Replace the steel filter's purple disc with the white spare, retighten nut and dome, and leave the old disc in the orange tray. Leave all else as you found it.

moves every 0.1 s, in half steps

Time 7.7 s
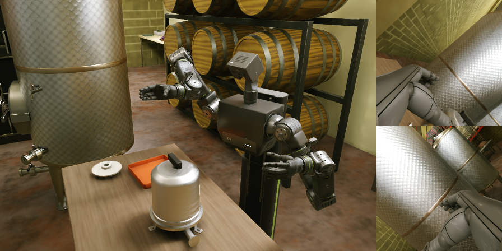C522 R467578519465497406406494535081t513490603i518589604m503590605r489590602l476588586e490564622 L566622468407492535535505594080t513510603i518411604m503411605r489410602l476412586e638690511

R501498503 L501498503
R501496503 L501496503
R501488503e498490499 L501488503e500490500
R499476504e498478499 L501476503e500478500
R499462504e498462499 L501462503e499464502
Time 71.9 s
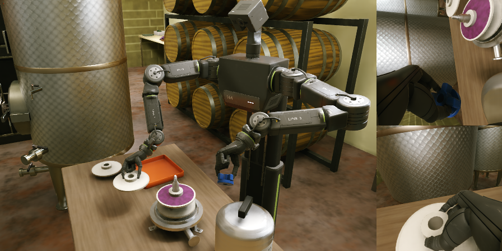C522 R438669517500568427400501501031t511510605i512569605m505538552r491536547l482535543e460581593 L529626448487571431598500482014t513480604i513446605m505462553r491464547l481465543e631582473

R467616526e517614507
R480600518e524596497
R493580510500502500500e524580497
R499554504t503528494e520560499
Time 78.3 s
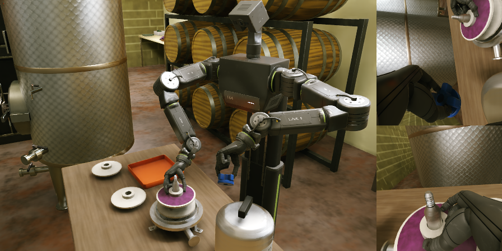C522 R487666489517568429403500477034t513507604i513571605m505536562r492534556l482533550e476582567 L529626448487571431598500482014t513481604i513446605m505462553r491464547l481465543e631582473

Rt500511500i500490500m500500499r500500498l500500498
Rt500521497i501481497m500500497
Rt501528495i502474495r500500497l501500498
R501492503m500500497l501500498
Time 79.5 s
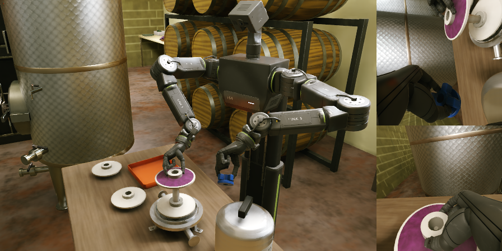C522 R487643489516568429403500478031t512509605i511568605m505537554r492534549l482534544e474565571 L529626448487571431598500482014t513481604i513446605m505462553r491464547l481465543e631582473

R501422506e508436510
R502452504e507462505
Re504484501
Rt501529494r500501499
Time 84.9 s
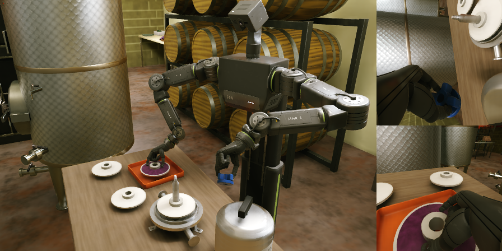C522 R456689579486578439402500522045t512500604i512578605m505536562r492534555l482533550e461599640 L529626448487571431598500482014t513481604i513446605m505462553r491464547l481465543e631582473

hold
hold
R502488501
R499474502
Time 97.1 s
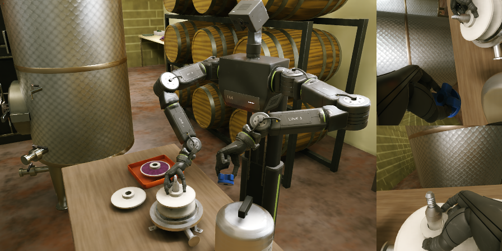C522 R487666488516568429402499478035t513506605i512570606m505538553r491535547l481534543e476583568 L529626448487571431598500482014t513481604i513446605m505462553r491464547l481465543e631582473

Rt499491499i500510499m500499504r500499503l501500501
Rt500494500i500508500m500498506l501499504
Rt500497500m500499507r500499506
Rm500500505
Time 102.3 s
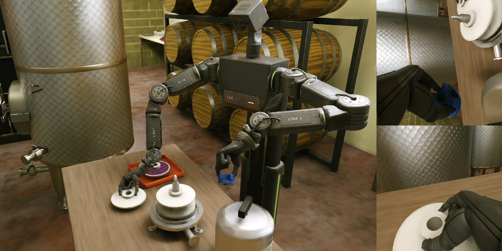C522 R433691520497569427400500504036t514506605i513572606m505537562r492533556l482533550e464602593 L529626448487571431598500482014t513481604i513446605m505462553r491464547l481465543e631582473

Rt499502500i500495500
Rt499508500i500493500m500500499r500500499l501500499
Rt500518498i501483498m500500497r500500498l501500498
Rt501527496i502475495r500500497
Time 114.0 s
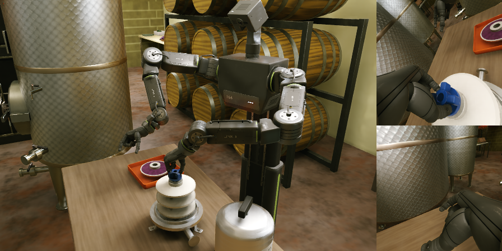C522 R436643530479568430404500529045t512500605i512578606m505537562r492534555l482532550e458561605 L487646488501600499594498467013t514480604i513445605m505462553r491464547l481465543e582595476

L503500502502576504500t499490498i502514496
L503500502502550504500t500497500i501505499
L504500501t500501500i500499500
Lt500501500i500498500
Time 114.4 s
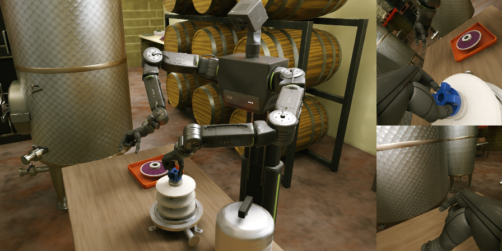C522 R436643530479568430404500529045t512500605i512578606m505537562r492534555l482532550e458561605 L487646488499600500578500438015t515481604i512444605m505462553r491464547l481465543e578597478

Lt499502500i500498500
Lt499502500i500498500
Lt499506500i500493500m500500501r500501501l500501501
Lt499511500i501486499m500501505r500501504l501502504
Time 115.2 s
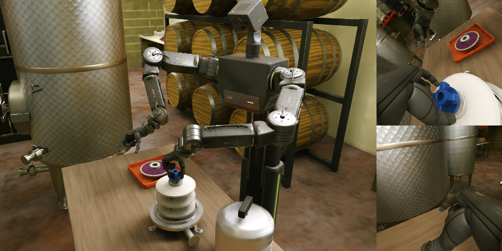C522 R436643530479568430404500529045t512500605i512578606m505537562r492534555l482532550e458561605 L487646488499600500577501437037t513494604i513424605m505464560r491466553l482467547e578597478

Li499503501m500500503r500500502
Ll500500502
Ll500500501
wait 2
L491496503
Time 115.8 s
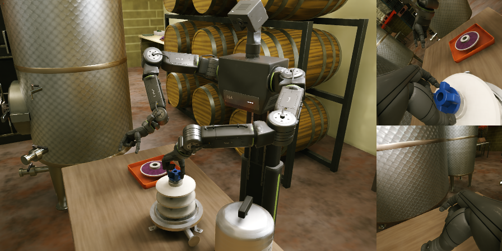C522 R436643530479568430404500529045t512500605i512578606m505537562r492534555l482532550e458561605 L487646488499600500577501437037t513495604i512427606m505464563r491466555l482467550e578597478

L481494504500498500500
L464494500500496500500
L455496496
L449498504500496500500
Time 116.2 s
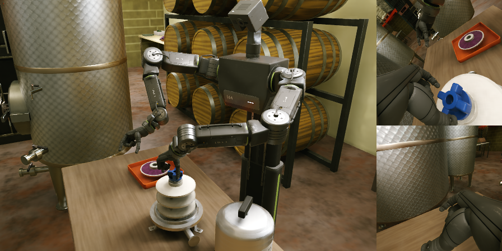C522 R436643530479568430404500529045t512500605i512578606m505537562r492534555l482532550e458561605 L481645487500600500578501438039t514497604i512427606m505464563r491466555l482467550e573596480

L449498518t498497501
L459498535498496499500t498496501
L474498548t498495501e473494515
R503498502 L494498554499496502500t498493500e497496501
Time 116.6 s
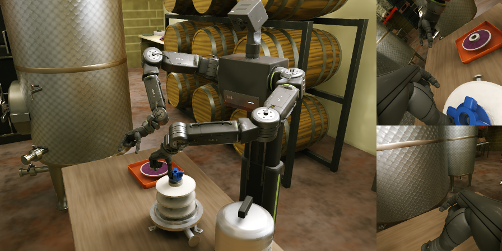C522 R436643530479568430404500529045t512500605i512578606m505537562r492534555l482532550e458561605 L475646492500600500580500439040t511498605i512427606m505464563r491466555l482467550e566596484

L514498553499496502500t499492500
L536500544502496501500t501493500
L549500531500496500500t503494500
L556500510t505496500
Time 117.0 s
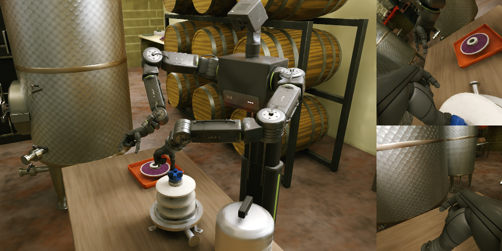C522 R436643530479568430404500529045t512500605i512578606m505537562r492534555l482532550e458561605 L479646499500600500581500441031t509489604i512427606m505464563r491466555l482467550e570596481

L556500490500496500500t505500500
L547502467500496500500t505503500
L533502452t504506501
L511502445502496501500t502507501
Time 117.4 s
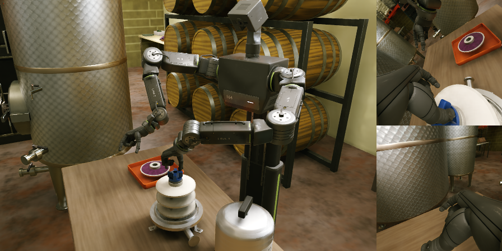C522 R436643530479568430404500529045t512500605i512578606m505537562r492534555l482532550e458561605 L486646494500600499582500443031t516489605i512427606m505464563r491466555l482467550e577596478

L491500446502496501500t500508500
L472500456500496500500t498507500
L458500469500496500500t496507499
L451500491500496500500t494505499
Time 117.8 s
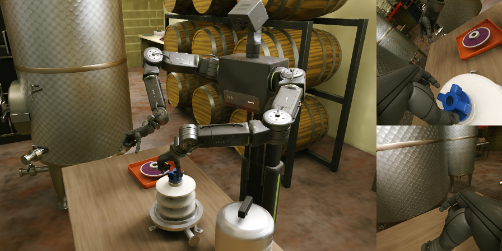C522 R436643530479568430404500529045t512500605i512578606m505537562r492534555l482532550e458561605 L481646487500600500583500445039t518497605i512427606m505464563r491466555l482467550e574596479

L449500511500496500500t493502499
L457500531t493499500e456492526
L469498545499496502500t493497500
L491498552499496502500t495495500
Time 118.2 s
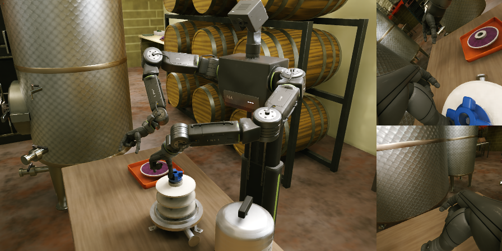C522 R436643530479568430404500529045t512500605i512578606m505537562r492534555l482532550e458561605 L474646491500600500584500446043t510501604i512427606m505464563r491466555l482467550e567596483

L512498554t498493500
L532498546500496500500t501492501
L547500534t505493501
L556500514500496500500t507496501
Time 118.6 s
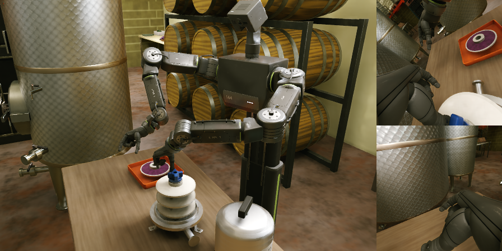C522 R436643530479568430404500529045t512500605i512578606m505537562r492534555l482532550e458561605 L478646498500600500585500448033t506491604i512427606m505464563r491466555l482467550e570595481

L558502493500496500500t508499501
L551502472t508502500
L537502457502496501500t506504500
L515500447502496501500t503506500
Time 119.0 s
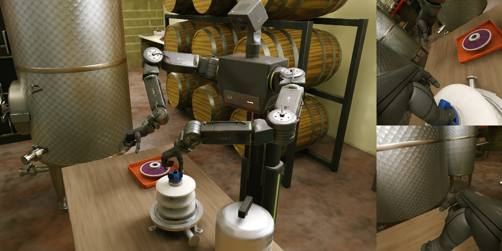C522 R436643530479568430404500529045t512500605i512578606m505537562r492534555l482532550e458561605 L485647494500600500586500450031t516489604i512427606m505464563r491466555l482467550e578596477

L497500444500496500500t500507500
L483500454500496500500t498507500e473494508
L477500467t496507500
L482498480t495505500
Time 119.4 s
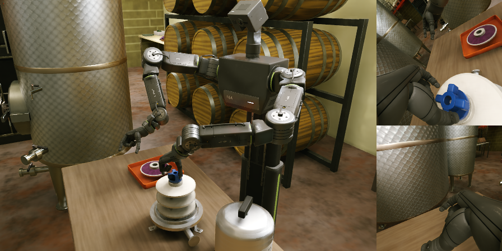C522 R436643530479568430404500529045t512500605i512578606m505537562r492534555l482532550e458561605 L483647487500600500588500452038t518496605i512427606m505464563r491466555l482467550e576595478

L490498490500498500500t493503500
Lt493500500
hold
Lt495497499
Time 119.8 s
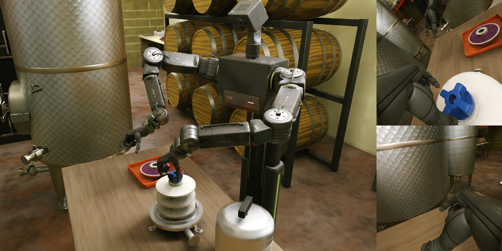C522 R436643530479568430404500529045t512500605i512578606m505537562r492534555l482532550e458561605 L482647486500600500588500452041t514499605i512427606m505464563r491466555l482467550e575595479

Lt495496499
Lt496496499
Lt496496500
Lt497496500
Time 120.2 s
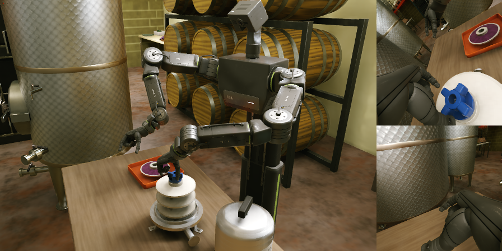C522 R436643530479568430404500529045t512500605i512578606m505537562r492534555l482532550e458561605 L482647486500600500588500452038t511496604i512427606m505464563r491466555l482467550e575595479

Lt498496500
Lt499496500
hold
Lt500497500
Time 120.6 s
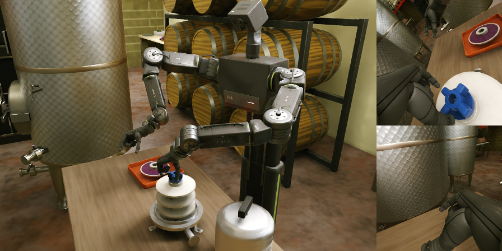C522 R436643530479568430404500529045t512500605i512578606m505537562r492534555l482532550e458561605 L482647486500600500588500452037t511495604i512427606m505464563r491466555l482467550e575595479

L497498501500496500500t500497500
L491498496500484500500
L479498495500472500500
L466498501500464500500t500497501
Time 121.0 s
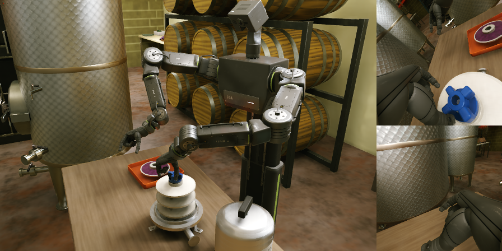C522 R436643530479568430404500529045t512500605i512578606m505537562r492534555l482532550e458561605 L480647485500600500592500461037t512495604i512427606m505464563r491466555l482467550e574595479

L457498509499460502500
L459498521499460502500
L470500530499460502500t501495500
L486500539500460500500
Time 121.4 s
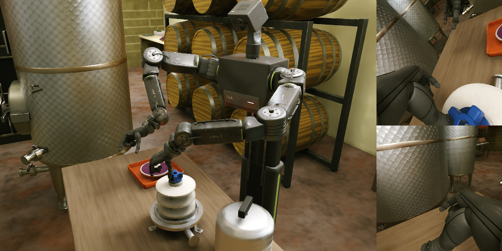C522 R436643530479568430404500529045t512500605i512578606m505537562r492534555l482532550e458561605 L473647488500600500598500482037t510495605i512427606m505464563r491466555l482467550e570593480

L505500542500460500500t502494500
L523498537500460500500t503496500
L540498527499460502500t504497500e526488484
L551500511499460502500t504501500
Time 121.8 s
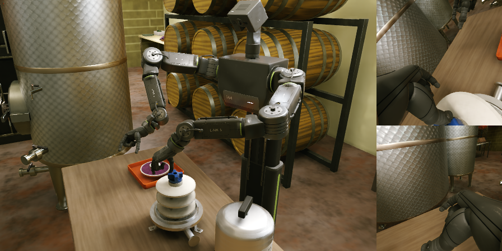C522 R436643530479568430404500529045t512500605i512578606m505537562r492534555l482532550e458561605 L476647493500600500600500504030t511488604i512427606m505464563r491466555l482467550e572592479

L556500492502460501500t504503500
L555500472502460501500t503505500
L547500460502460501500t502507500
L534500453500460500500t499507500
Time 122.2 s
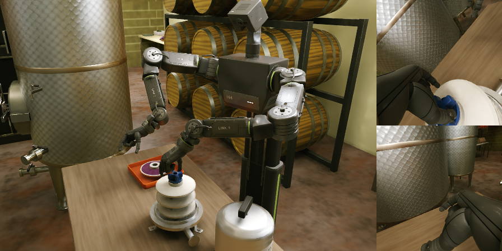C522 R436643530479568430404500529045t512500605i512578606m505537562r492534555l482532550e458561605 L484647489499600500597501526032t517490604i512427606m505464563r491466555l482467550e579591476

L524502465500466500500t497507500
L520502492500476500500t496506500
L518502512t495505500
L513500516t495503500
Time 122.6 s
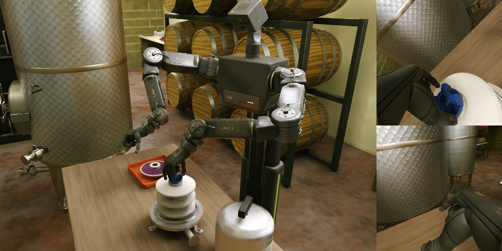C522 R436643530479568430404500529045t512500605i512578606m505537562r492534555l482532550e458561605 L487648487499600500592501538039t513497604i512427606m505464563r491466555l482467550e581593475

Lt498499500
hold
Lt500495500i500504500
Lt500490500i500509500
Lt500489500i500511500
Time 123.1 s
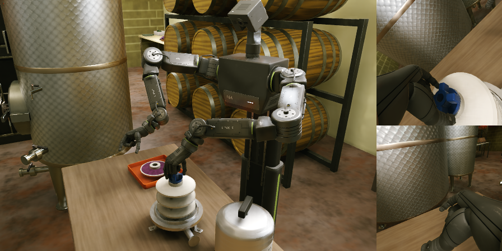C522 R436643530479568430404500529045t512500605i512578606m505537562r492534555l482532550e458561605 L487648488499600500592501539033t512493605i512431606m505464563r491466555l482467550e582593475

Lt500489500i500511500
Lt501490500i501513500
Lt500491500i500507500
Lt500500499
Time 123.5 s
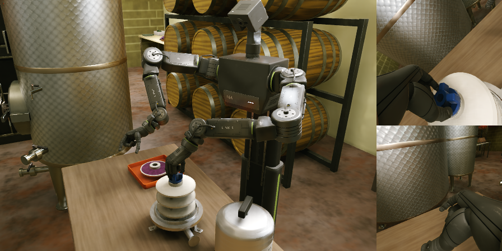C522 R436643530479568430404500529045t512500605i512578606m505537562r492534555l482532550e458561605 L487648488499600500592501539018t513483605i512441606m505464563r491466555l482467550e582593475

Lt500493498i502510497m500500498r500500499l500500499
Lt500486496i503517494m500500497r500500497l501500498
hold
L503498502500508500500t500486497i502516495m500500497l501500498
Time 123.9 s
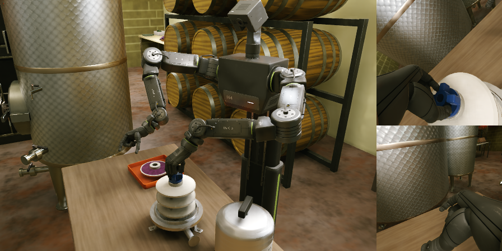C522 R436643530479568430404500529045t512500605i512578606m505537562r492534555l482532550e458561605 L487648488499600500592500539014t513481604i513445605m506464560r492466553l482467548e582593475

L503498502500520500500t500485497i502516495m500500497r500500498l501500498
L505498503500544500500t501483496i503518494r500500498e506486495
L505498503498578499500t501482495i503519493m500500497r500500498l500500498
L503498502500604500500t500486496i503518494r500500498l500500498
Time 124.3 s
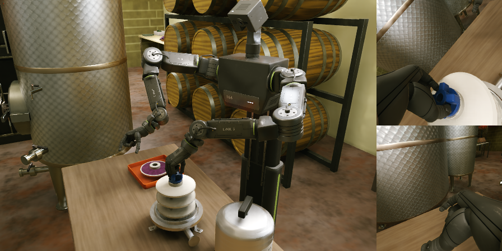C522 R436643530479568430404500529045t512500605i512578606m505537562r492534555l482532550e458561605 L487648488500600500598500519013t513479604i512444605m506464557r492466551l483467546e583591474

L503498499500622500500t500485496i503520494m500500497r500500498
L502498501501628503500t499485496i504521493r500500498l500499498
L502498504501632503500t495485496i504522493m500500498r500499498
L503498507502624504500t491485496m500499498
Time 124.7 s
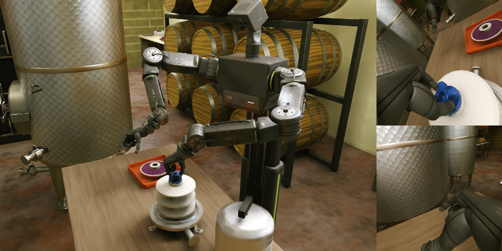C522 R436643530479568430404500529045t512500605i512578606m505537562r492534555l482532550e458561605 L487648487502600499589498455011t523477604i512443605m506464554r492466549l482466544e580592476

L503496509505608503500t486485495i504523492l500499499
L507496512503582502500
L511496512503552502500t479486495i504523492r500499499
hold
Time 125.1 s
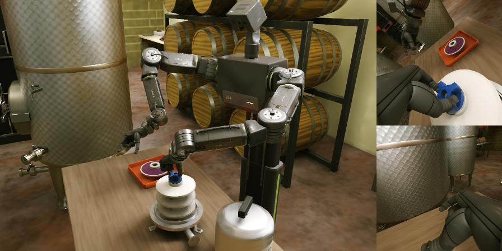C522 R435643529479568430404501529045t512500605i512578606m505537562r492534555l482532550e458561605 L485648487500600500560500420008t531475602i512446605m506463552r492465548l482465543e571595480

Lt476486496i504522492
hold
hold
L517500511498500499500
